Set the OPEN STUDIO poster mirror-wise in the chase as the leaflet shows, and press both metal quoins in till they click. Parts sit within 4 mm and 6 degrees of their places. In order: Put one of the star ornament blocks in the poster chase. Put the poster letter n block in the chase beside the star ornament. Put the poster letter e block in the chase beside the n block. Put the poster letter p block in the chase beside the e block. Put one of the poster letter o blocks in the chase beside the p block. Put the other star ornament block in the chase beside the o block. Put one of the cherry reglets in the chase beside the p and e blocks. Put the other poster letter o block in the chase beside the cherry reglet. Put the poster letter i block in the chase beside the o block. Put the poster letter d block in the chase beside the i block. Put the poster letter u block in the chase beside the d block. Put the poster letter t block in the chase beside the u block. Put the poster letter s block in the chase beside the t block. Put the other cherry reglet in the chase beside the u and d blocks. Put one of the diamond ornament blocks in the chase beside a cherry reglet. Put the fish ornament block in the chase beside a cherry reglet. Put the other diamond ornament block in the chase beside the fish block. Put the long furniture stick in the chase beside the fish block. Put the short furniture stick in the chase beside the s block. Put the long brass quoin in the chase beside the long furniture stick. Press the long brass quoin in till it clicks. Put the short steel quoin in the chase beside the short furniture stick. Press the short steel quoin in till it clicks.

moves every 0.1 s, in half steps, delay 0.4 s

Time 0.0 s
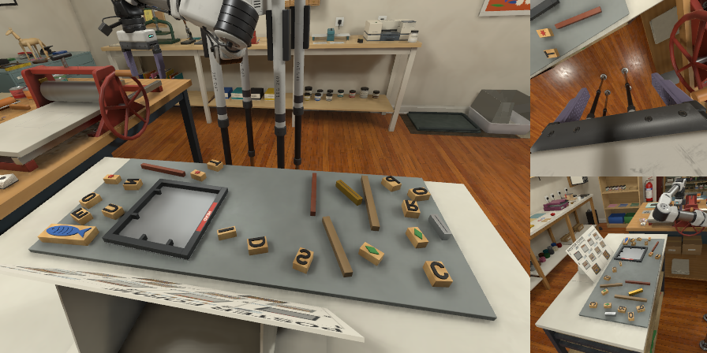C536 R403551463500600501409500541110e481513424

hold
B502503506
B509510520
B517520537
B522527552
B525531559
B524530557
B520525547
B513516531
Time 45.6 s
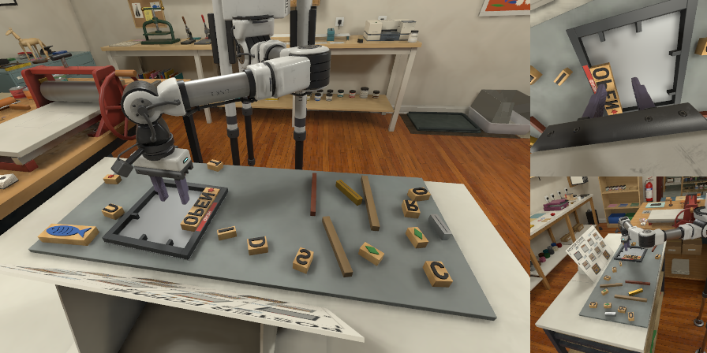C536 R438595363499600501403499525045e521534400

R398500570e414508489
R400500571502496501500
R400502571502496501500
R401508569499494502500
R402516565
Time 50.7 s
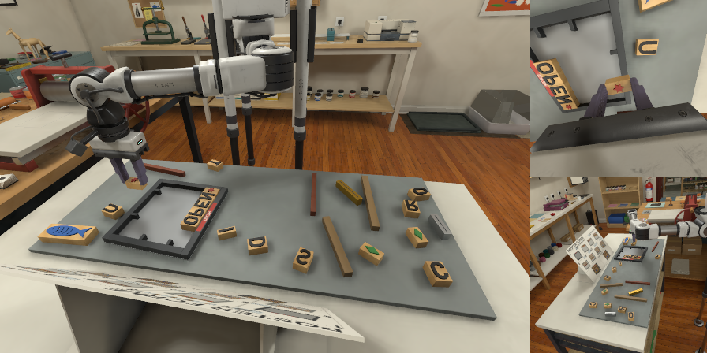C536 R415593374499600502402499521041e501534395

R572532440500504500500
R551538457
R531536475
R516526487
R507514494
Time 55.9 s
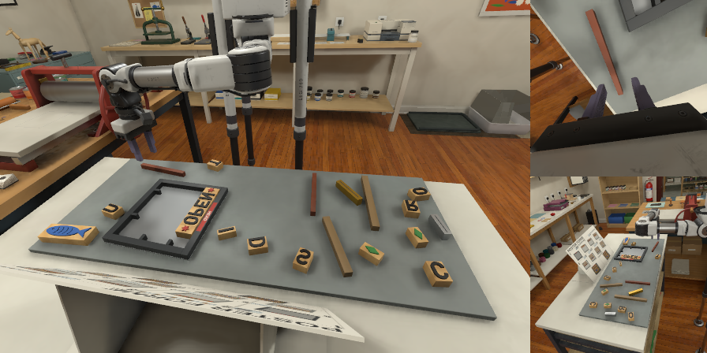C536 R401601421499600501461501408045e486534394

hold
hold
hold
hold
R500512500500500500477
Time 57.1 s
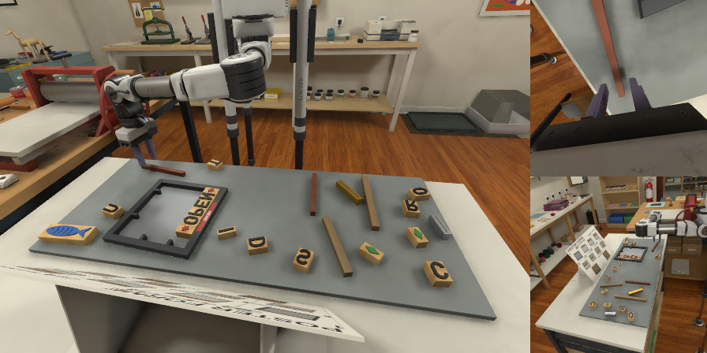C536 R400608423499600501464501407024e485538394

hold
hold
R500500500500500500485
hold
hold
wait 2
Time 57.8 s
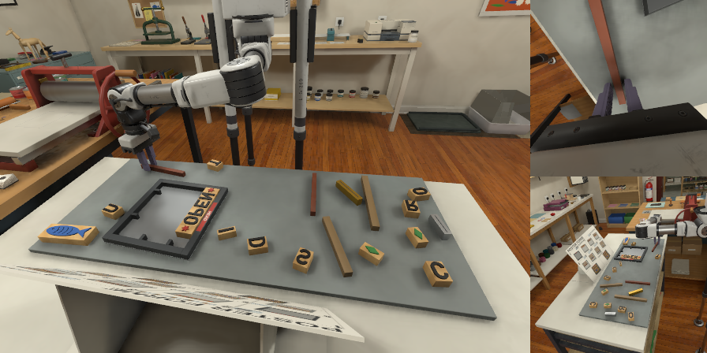C536 R400612423499600501464501407022e485539394

hold
R500498500
R500496500
R500486500
R500472500
R503456499501502498500
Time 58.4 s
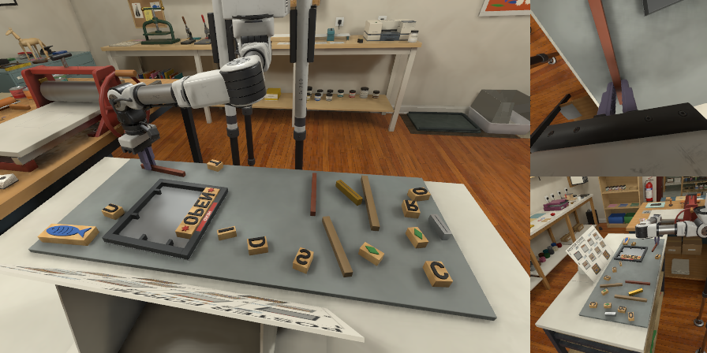C536 R400612423499600501464501407012e485539394

R507440494501506498500
R524434477500524500500
R553436452500550500500e569474503
R579452429500570500500e596490507
R589474419501580498500
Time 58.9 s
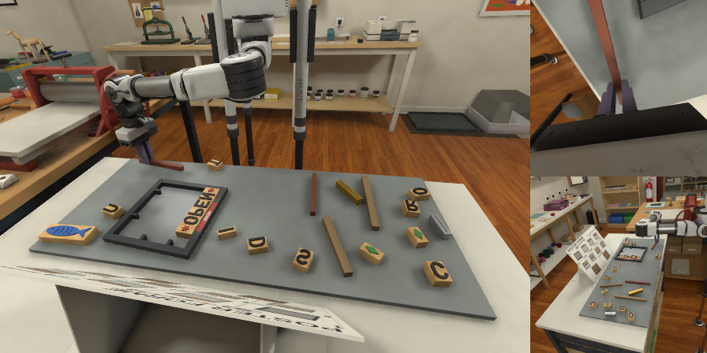C536 R400605422500600501463501407012e485536394

R592492416501584498500
R593498414500586500500
R593504414500586500500
R591514415498586499500
R581528424498578499500
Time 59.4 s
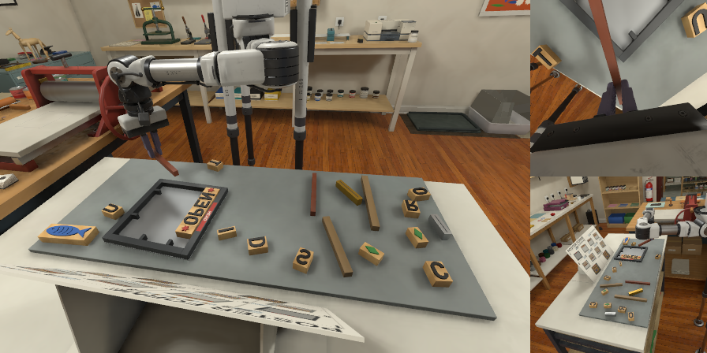C536 R417593407499600501420500440012e504531396

R566542440498562499500
R546544458499542497500
R527538474499526497500
R513526488500514500500
R504514495
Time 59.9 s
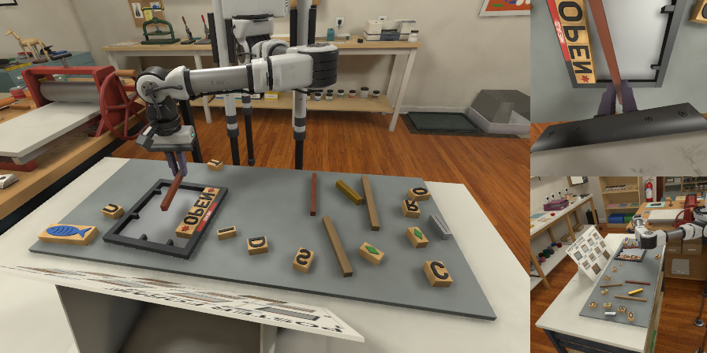C536 R441598384498600501401498514012e529536404

R501506498
R500502500
hold
hold
hold
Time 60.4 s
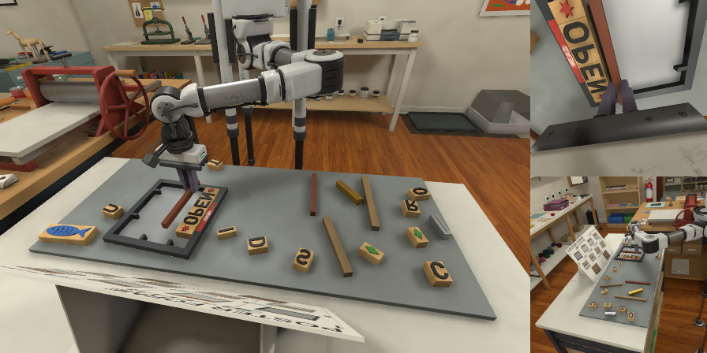C536 R445604380499600501403499526012e532539405

hold
R499510502
R499520502
R499530502
R500530500498500499500e502520501
R501522503
R501512503
R501504503
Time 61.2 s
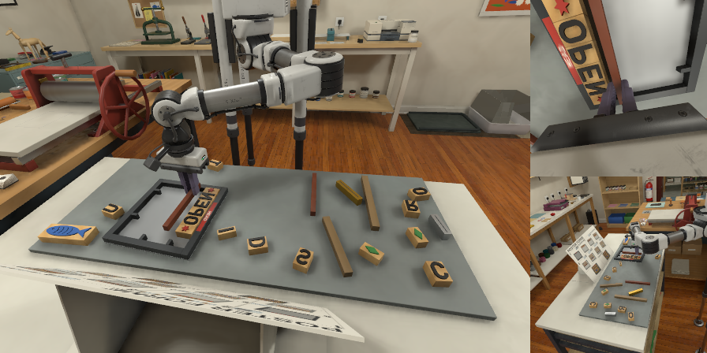C536 R445607381499600501403499526012e532540405

R501502503
hold
hold
R499500502500500500510
R499500502500500500505
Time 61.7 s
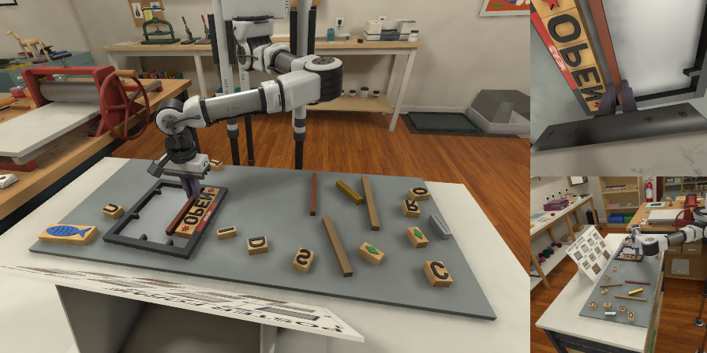C536 R445611381499600501403499526012e532543405

hold
hold
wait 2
R503492499
R501480498
R491478495
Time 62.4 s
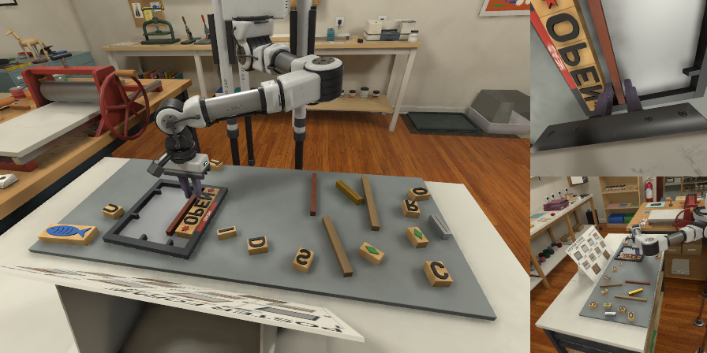C536 R445611382499600500403499526017e532543405

R476486489
R461494474
R452500458
R459508456
R478518468
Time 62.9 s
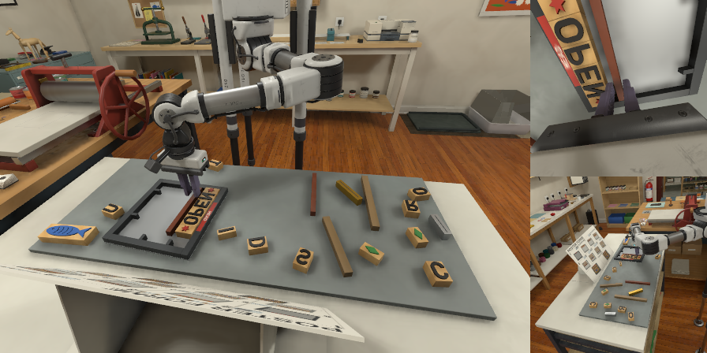C536 R444608381499600500403499526017e531541405

R499520480
R512514490
R517506494
R517502496
R514502497
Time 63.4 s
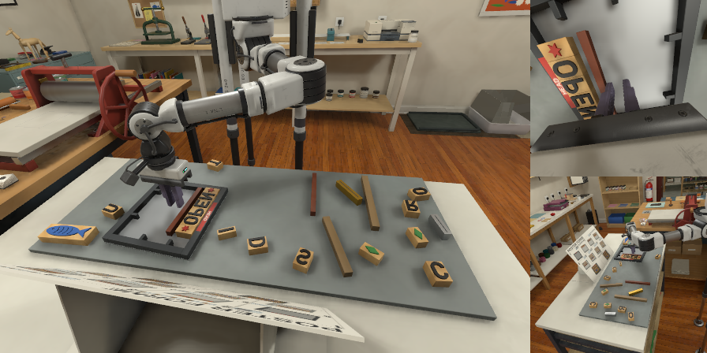C536 R435611372500600501403499526017e521543400

R510500497
R504500500
hold
R497494501
R488480504
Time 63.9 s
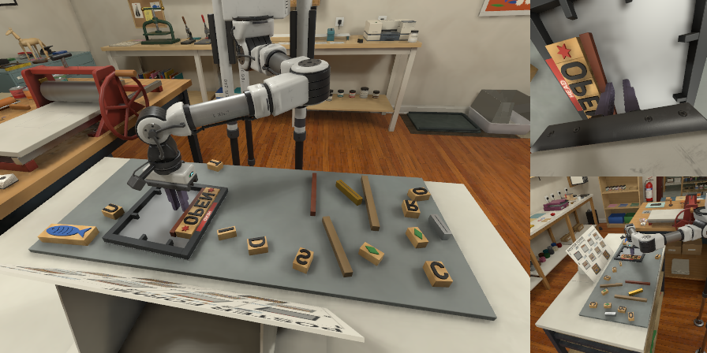C536 R439611371499600501403499526017e523543401

R483478504
R490488503
hold
hold
hold
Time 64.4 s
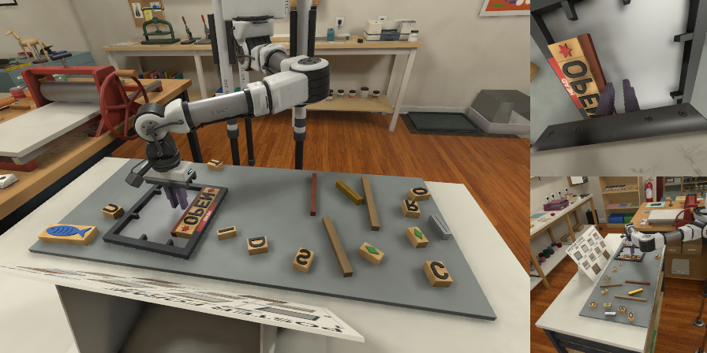C536 R438609371499600501403499526017e523542401

R500484500500500500535
R504466500500498500500
R519448501500488500500
R542444503500474500500
R578450502500450500500e567484532
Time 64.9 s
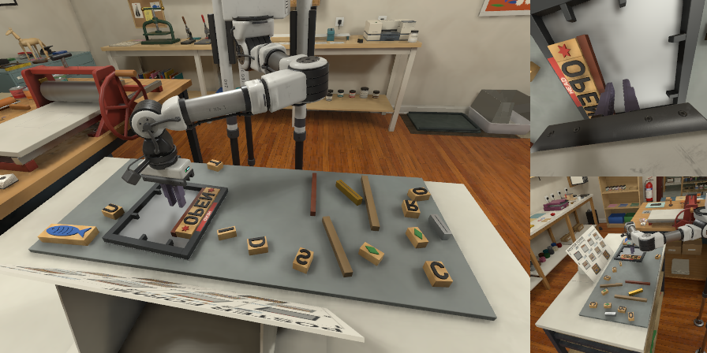C536 R437608371500600501403499526017e522541401

R613466503502428501500e594488551
R632482503502416501500e605488566
R635494505500414500500e597490571
R633500504500414500500e592494578
R633500504500414500500e582496581
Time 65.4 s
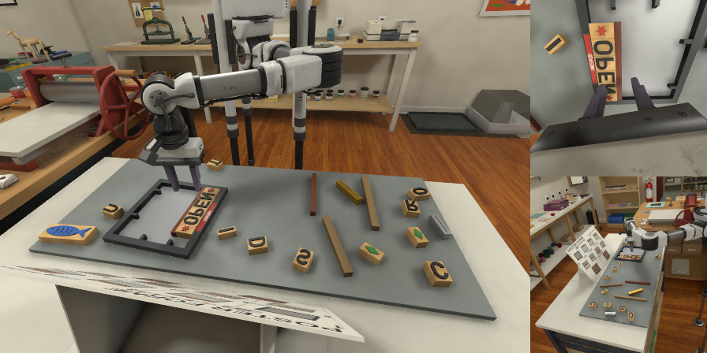C536 R449595371499600500400499499051e530536404

R635500505502412501500e575498584
R635500505503412499500e565496583
R636500503501414498500e556500582
R635500505501414498500e551498584
R635500505500414500500
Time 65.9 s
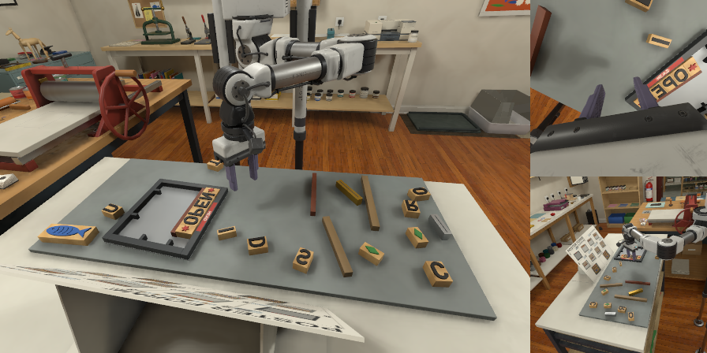C536 R485594372499600500431499428052e556534424

R635500505500414500500
R633500504500414500500
R635500505501414498500
R635500505501414498500
R635500505500414500500
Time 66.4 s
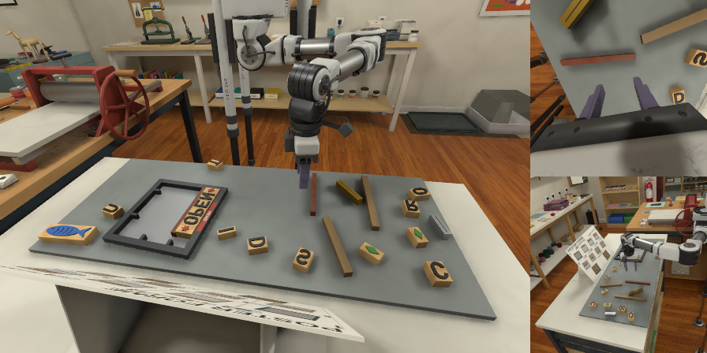C536 R524594374498600500512500401052e572533450

R633498504500414500500
R633500504500414500500
R633504504501414498500
R630512503501418498500
R611526502499430497500
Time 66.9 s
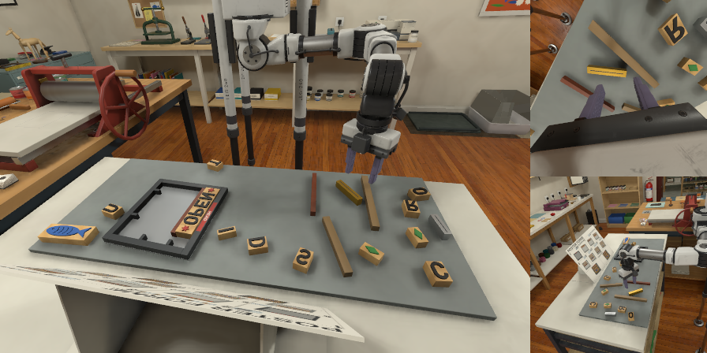C536 R556594375498600500574502433052e576532462

R587538503499444497500
R555538502499464497500
R530532501500480500500
R513520499500492500500
R505510498
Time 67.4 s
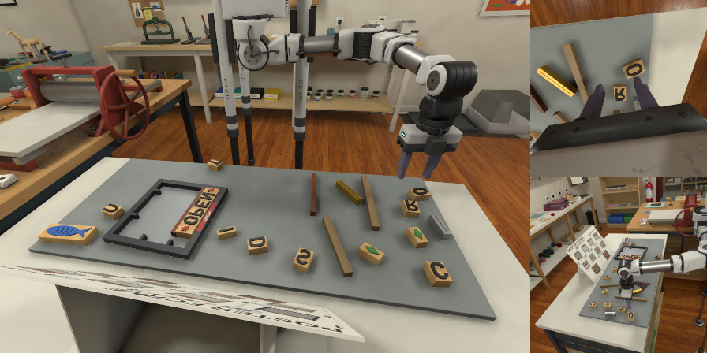C536 R590599376498600500600502503052e577534465

hold
hold
R500500500
hold
hold
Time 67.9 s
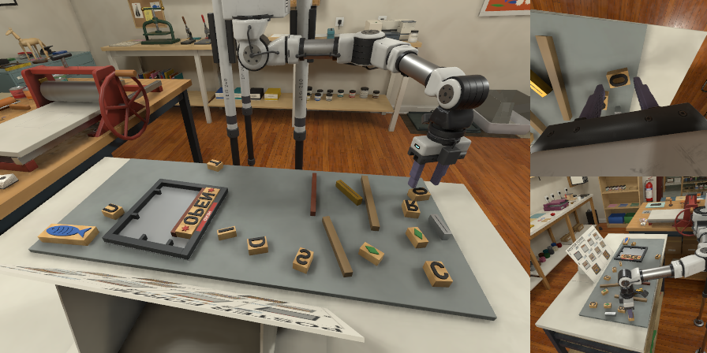C536 R594604376498600500599502513052e577537464

R500510500
R500520500
R500526500
R500526500
R500522500e499518502
R500516500
R500508500
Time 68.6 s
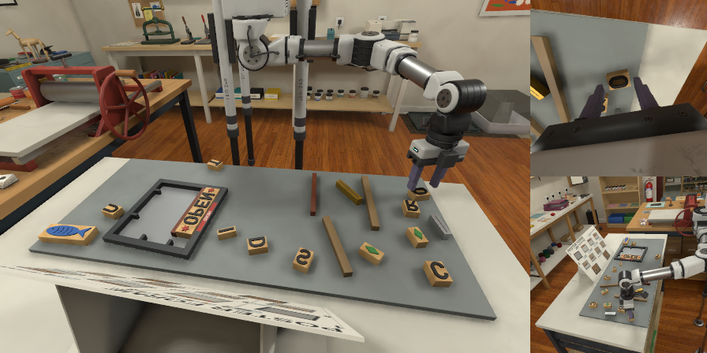C536 R595606376498600500599502513052e577538464

hold
hold
R500500500501500498481
hold
R500500500500500500500
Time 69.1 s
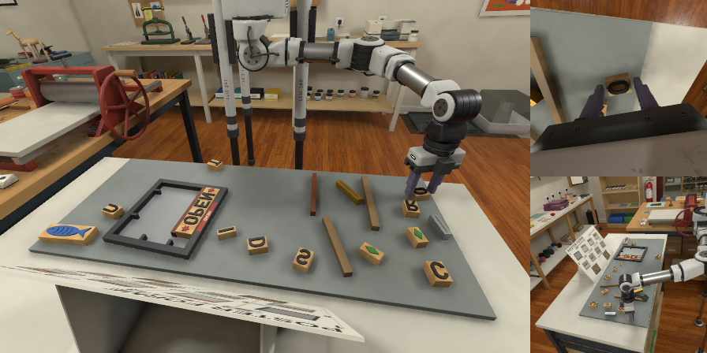C536 R594611376498600500599502513052e577541463

hold
hold
hold
R500498500
R500496500
R500486500
